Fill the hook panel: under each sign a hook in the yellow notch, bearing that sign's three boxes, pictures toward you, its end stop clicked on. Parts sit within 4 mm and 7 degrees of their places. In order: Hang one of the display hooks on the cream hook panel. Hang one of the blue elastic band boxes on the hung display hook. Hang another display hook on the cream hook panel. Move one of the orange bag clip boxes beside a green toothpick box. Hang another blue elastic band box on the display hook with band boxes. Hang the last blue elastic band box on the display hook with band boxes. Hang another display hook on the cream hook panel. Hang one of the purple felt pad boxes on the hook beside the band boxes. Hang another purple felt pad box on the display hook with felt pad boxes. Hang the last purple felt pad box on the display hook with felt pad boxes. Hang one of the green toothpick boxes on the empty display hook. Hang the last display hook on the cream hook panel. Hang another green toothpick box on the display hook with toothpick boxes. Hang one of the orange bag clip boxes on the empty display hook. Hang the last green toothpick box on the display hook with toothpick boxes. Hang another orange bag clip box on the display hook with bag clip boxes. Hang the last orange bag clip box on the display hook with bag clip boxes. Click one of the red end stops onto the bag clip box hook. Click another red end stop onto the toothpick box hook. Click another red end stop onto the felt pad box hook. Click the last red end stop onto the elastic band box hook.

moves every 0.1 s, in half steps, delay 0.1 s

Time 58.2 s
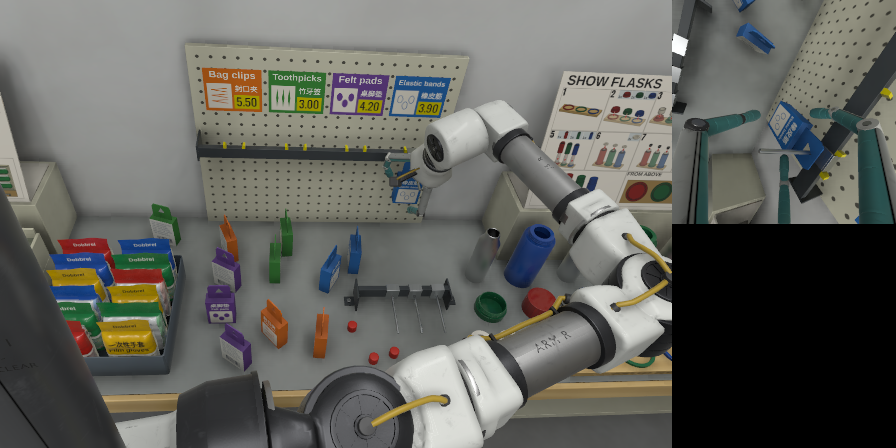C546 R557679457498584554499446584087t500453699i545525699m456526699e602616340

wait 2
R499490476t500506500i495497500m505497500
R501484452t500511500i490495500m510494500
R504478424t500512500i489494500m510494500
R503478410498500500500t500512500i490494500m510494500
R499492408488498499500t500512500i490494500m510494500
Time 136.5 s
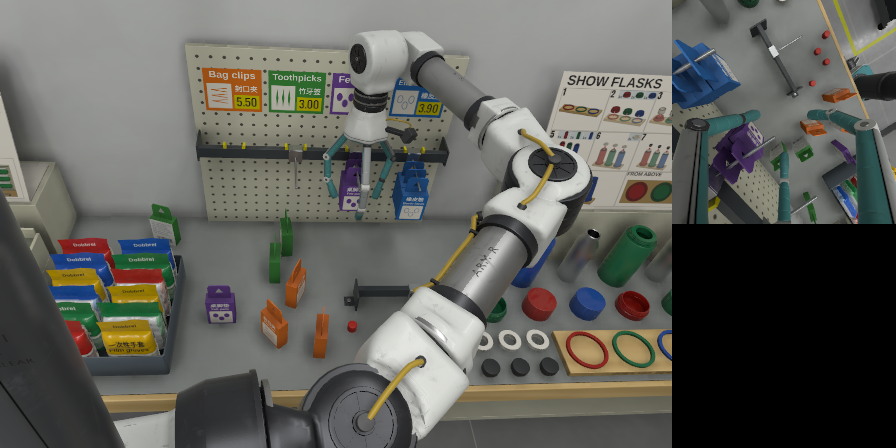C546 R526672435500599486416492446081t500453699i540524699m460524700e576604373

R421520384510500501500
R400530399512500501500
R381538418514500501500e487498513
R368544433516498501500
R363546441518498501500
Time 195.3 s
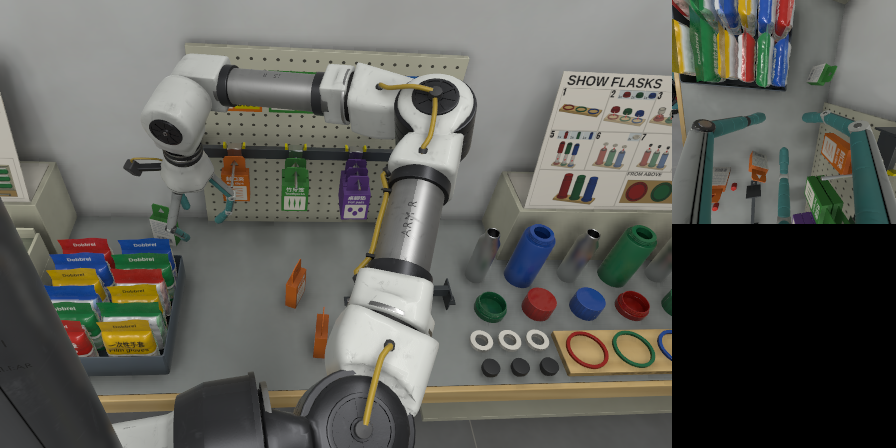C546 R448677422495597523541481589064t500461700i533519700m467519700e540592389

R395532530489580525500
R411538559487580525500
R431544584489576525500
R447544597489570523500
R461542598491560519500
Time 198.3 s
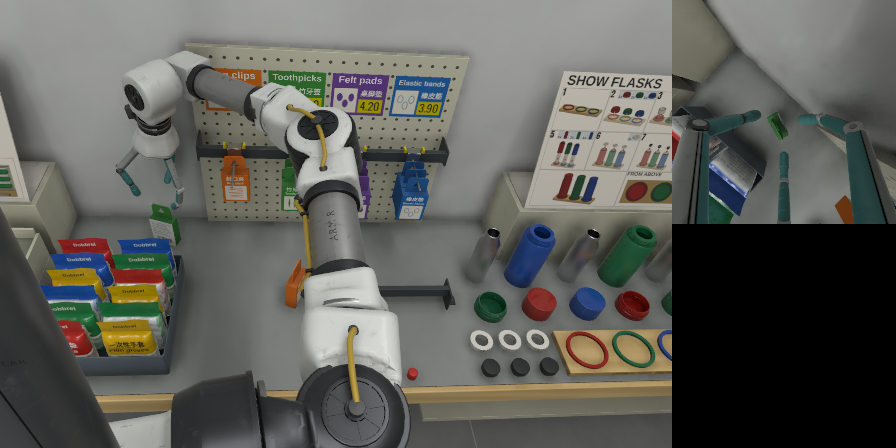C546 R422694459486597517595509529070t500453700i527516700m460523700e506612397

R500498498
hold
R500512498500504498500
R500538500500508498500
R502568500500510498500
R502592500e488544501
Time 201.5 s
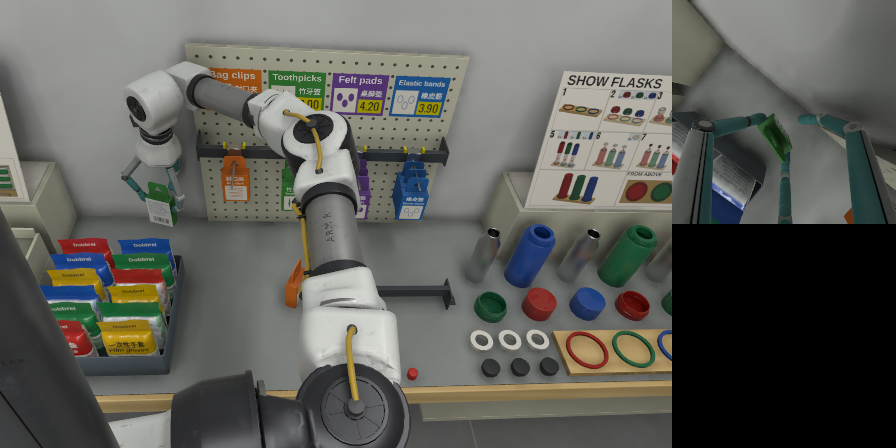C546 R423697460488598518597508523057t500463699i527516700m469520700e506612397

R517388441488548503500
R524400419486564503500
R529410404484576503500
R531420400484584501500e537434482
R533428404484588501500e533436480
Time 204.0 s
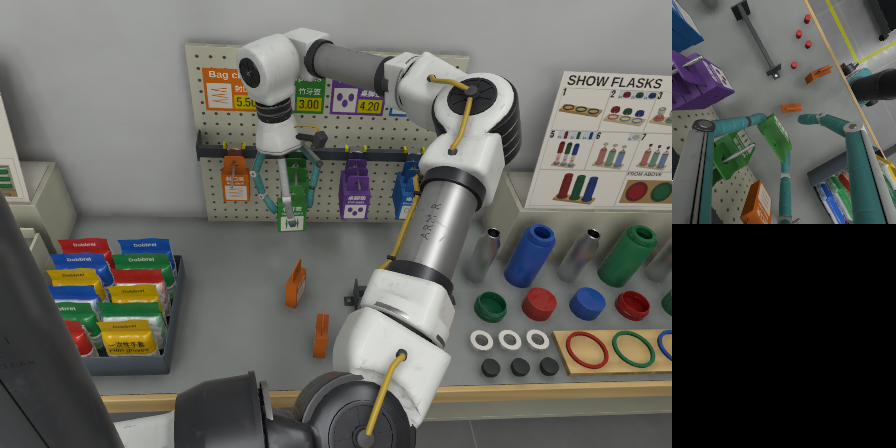C546 R495675429517598487418507444057t500463699i527516700m469520700e552587383

hold
hold
hold
hold
R500496506500502500500
R501496516
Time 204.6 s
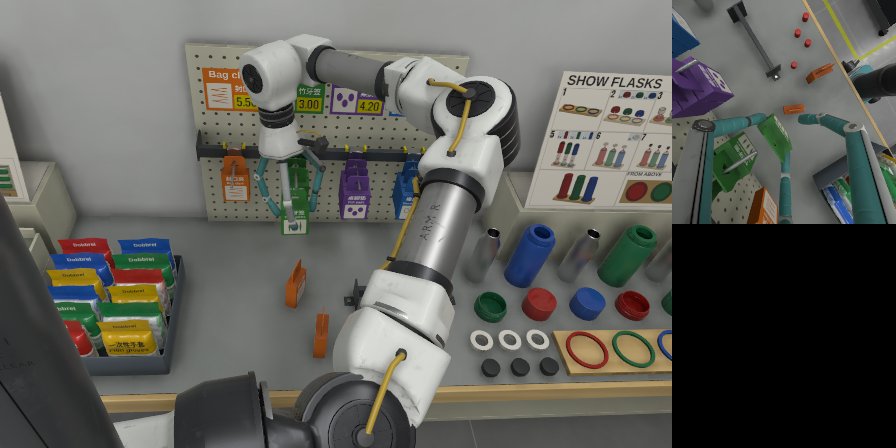C546 R496677429517598487416508446057t500463699i527516700m469520700e552588383

R499496524
R498496530498502500500
R496496536
R496496540
R496498538502500500500
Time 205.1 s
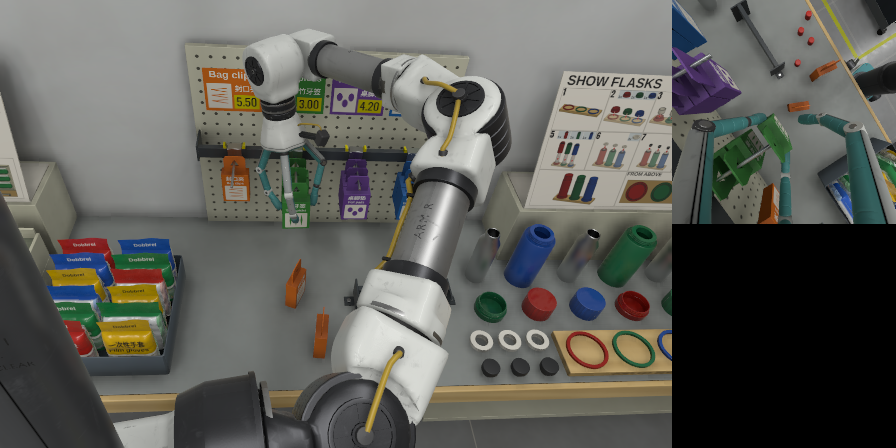C546 R496677435517598486415507447057t500463699i527516700m469520700e549589385

R496498532
R495500520
R496504508
hold
hold
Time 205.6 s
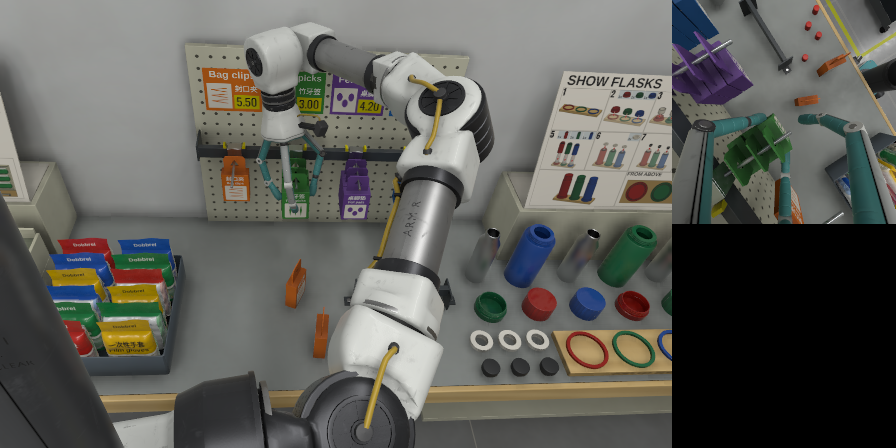C546 R496677441517598486415507447057t500463699i527516700m469520700e545591387

R500498498
hold
hold
Rt500493500i506503500m493504500
Rt500491501m492504501
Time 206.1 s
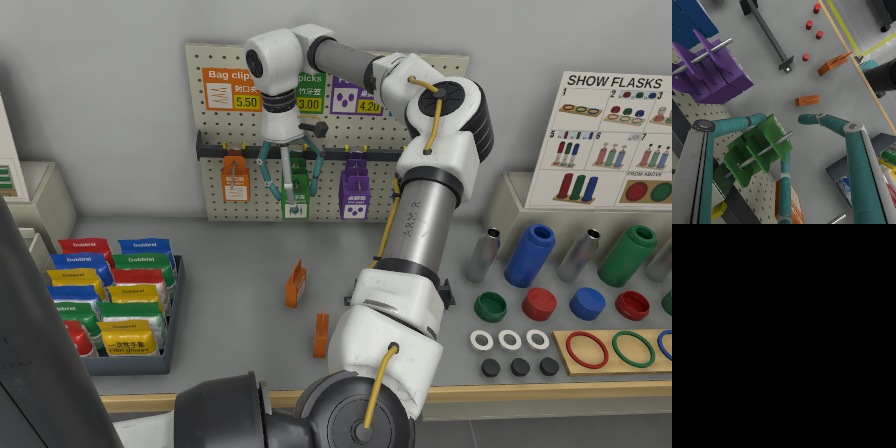C546 R496678442517598486415507447057t500463699i527516700m469521700e545591387

Rt500491501i506503500m493505501
Rt500494500i505504500m494503500
Rt500498499i505504500m497500499
Rt500500499i505503500m499498499
Rt500501500i504502500m500498499
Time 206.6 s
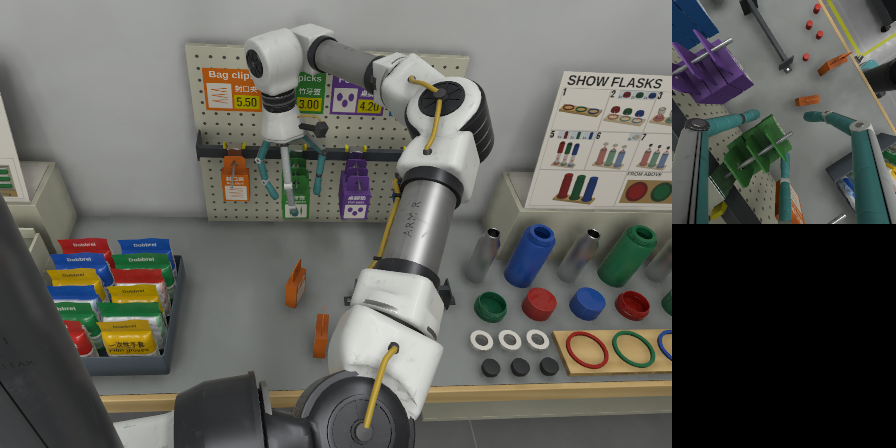C546 R496678442517598486415507447079t500452700i536521700m459525700e545591387

hold
Ri502501500
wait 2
R501486474
R503474448500496500500
R509472415498480504500
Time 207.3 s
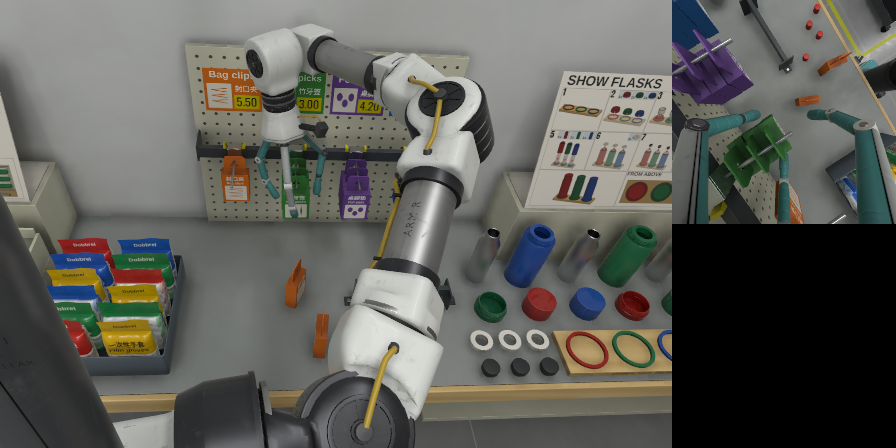C546 R496677441517598486415507447081t500453700i540523700m459523700e545591387

R516480395497462510500
R524500387495440514500e596504453
R530516392495426518500e599514448
R533530402497418518500
R535538412497414518500
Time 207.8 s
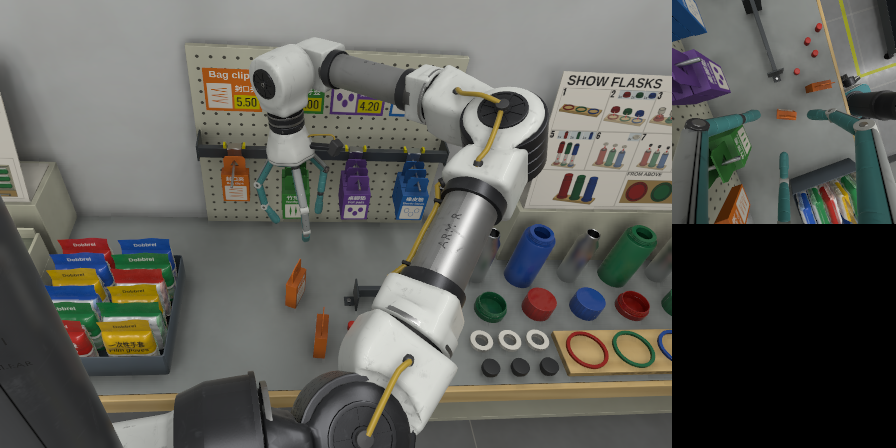C546 R500675421514599490434501425081t500453700i540523700m459523700e562589378

R540544420499414516500
R542546426499414514500
R544548425501414514500
R544550423503414512500e580550431
R546554421505418512500
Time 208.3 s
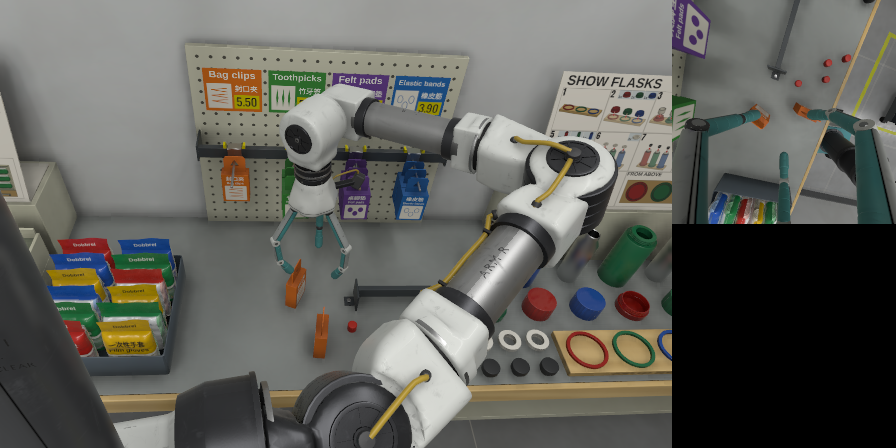C546 R508685405506600496492496400081t500453700i540523700m459523700e581598367

R546554421505426510500
R538546432502444508500e566566426
R527534450502462504500e545554445
R514518471502480502500
hold
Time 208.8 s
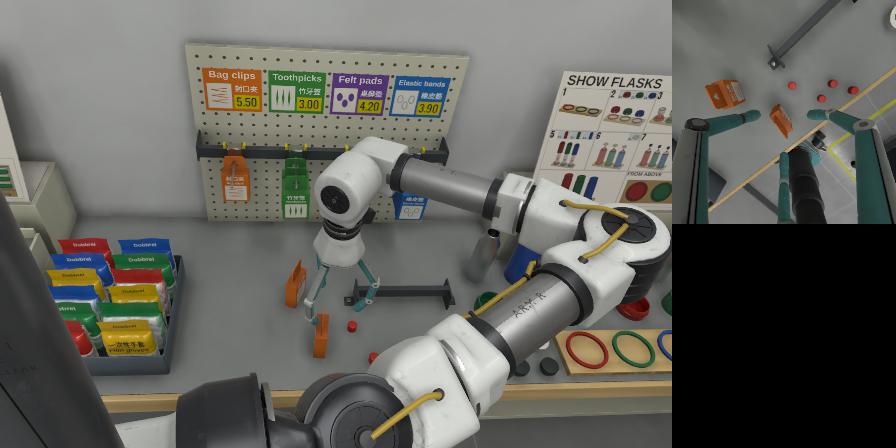C546 R517696391500600500541500409081t500453700i540523700m459523700e595610352

hold
hold
hold
R498520498498502498500
R498544498498506498500
R498570498
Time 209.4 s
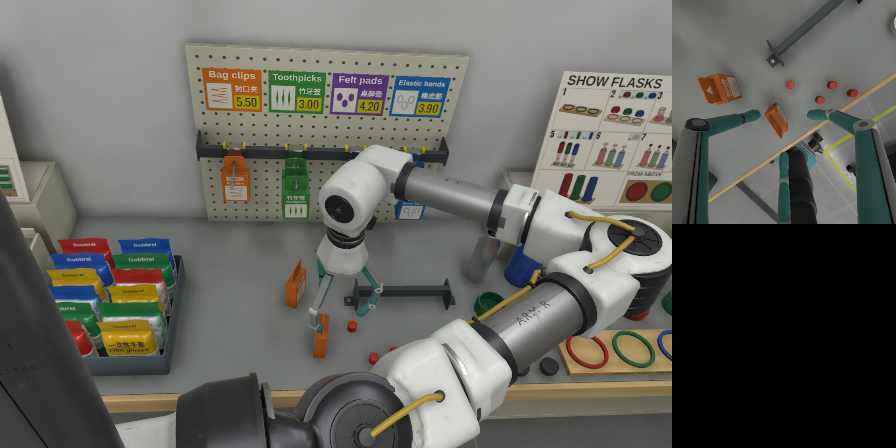C546 R517697389500600501544501410081t500453700i540523700m459523700e596611351

R500580498498504500500
R500572496
R500554496
R498530498
hold
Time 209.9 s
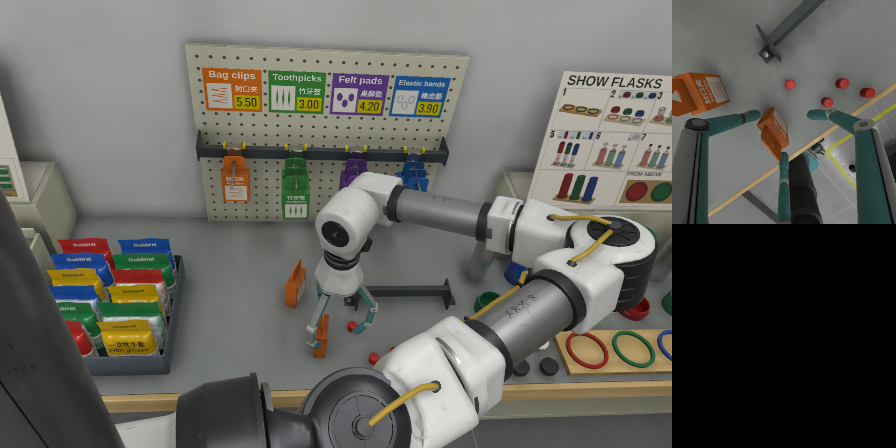C546 R518712389500600499542499409081t500453700i540523700m459523700e594615354

hold
hold
Rt500507500m506496500
hold
Rt500506500m506497500
Rt500504500m505497500
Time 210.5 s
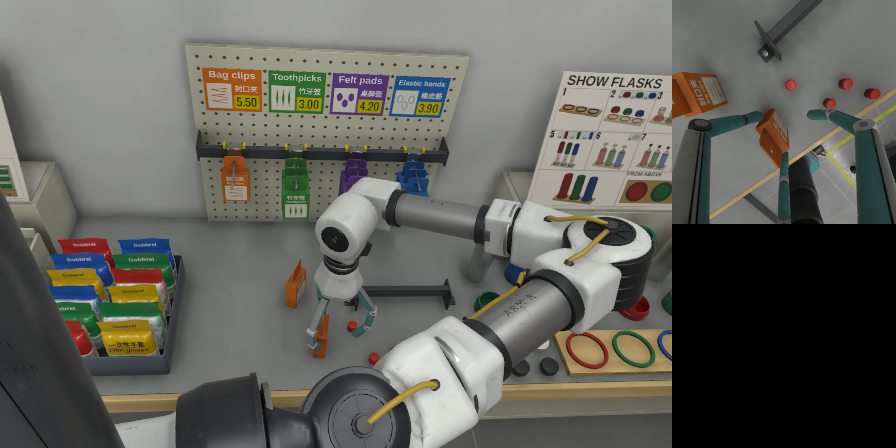C546 R518714389500600499542499409074t500458700i541523700m464521700e594615354

Rm505497500
Rm505497500
Rt500502500m506496500
Rt500503500m506495499
Rt500505500m506494499
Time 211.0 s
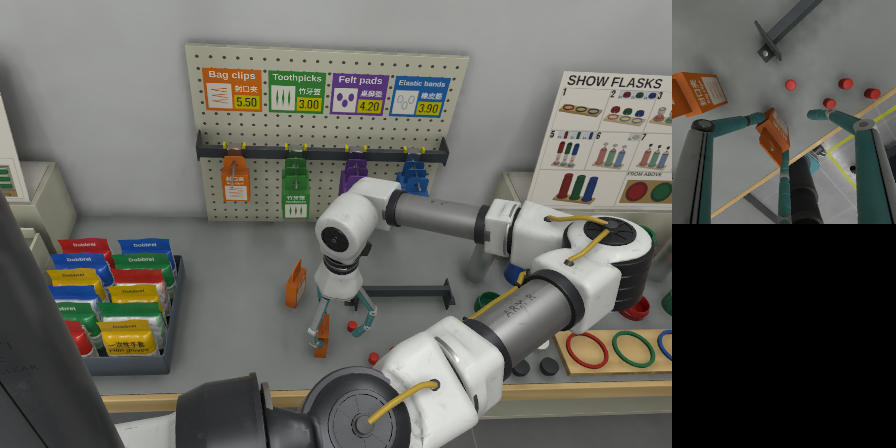C546 R517714389500600499542499409068t500461700i540523700m469519700e594615354

Rt500506499m505493499
hold
Rm504492499
hold
hold
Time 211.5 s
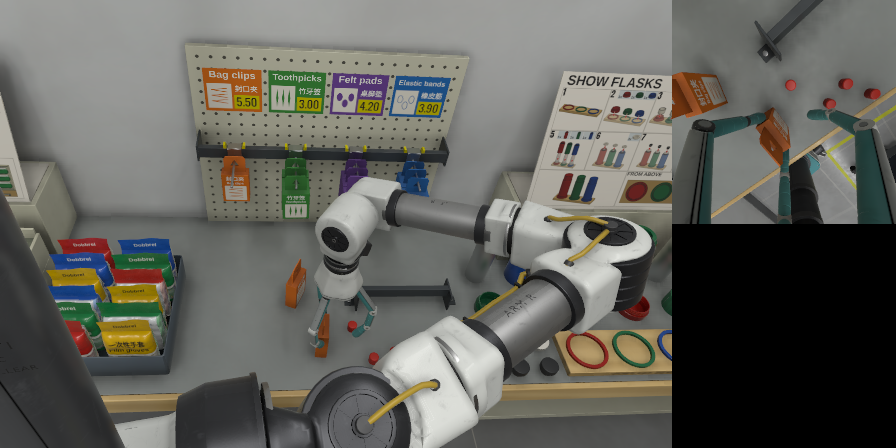C546 R518714389500600499542499409067t500462700i541523700m470518700e594615354

R498472496
R498442496
R498406498
R498384498
R494376500500504500500
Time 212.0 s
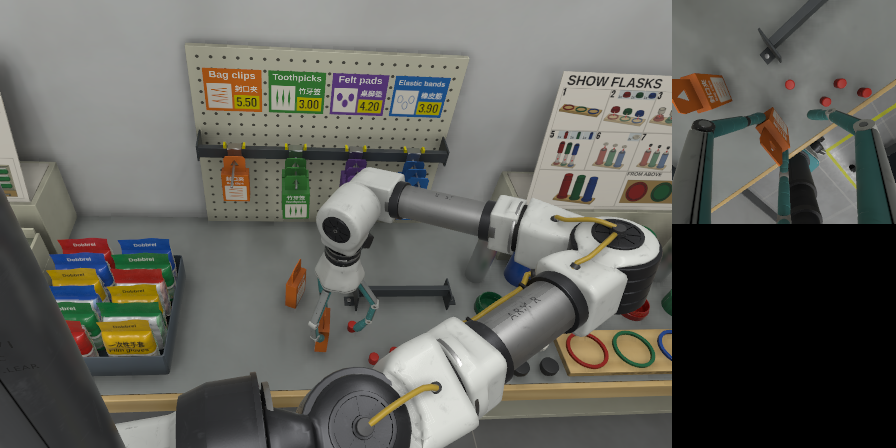C546 R518707389500600499541499409068t500461700i541523700m469518700e595614352

R486382505500508500500
R469402518500520498500
R450422533500534498500
R427448550500552500500
R411468561500566500500
